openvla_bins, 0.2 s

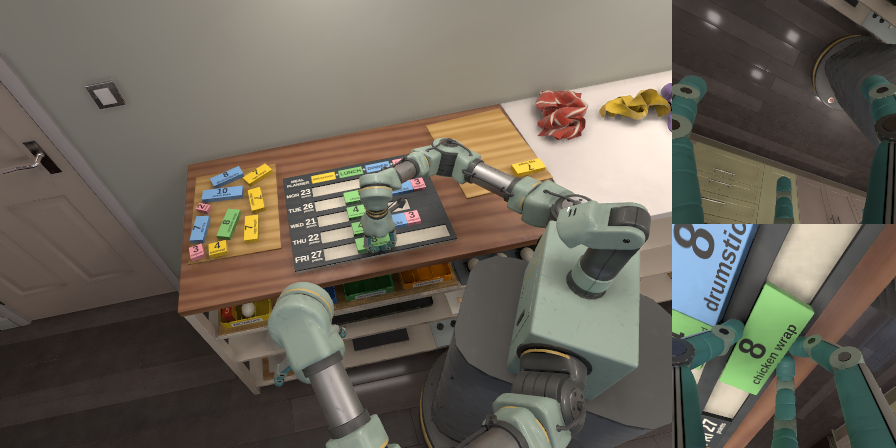R 125 63 1209, 11 64 76, 17 75 -65, 32, tips 0 -48 146, 11 7 147, -8 7 146. L -22 270 750, 10 61 79, 40 -75 53, 142, tips 0 82 147, 71 -41 147, -71 -41 147. Base. Camera 1041, -10 -61 -79

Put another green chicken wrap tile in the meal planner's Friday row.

128 128 130 130 128 128 30 128 128 128 128 128 128 128 128 128 128 128 128 128 128 128 255 128 128 128 128 128 128 128 128 128 128 128 128
